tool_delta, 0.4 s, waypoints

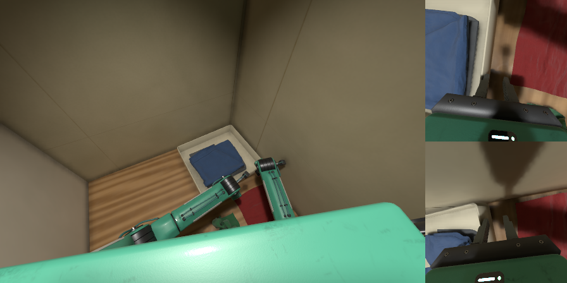R 285 838 430, 19 93 32, 44 20 -87, 32. L 113 840 335, 20 93 32, 45 20 -87, 31. Base. Head -9 52. Camera 906, 0 79 62, 100 0 0

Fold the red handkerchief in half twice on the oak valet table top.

R506535505492501497510 L500524504497500499510 B500500500 E501501
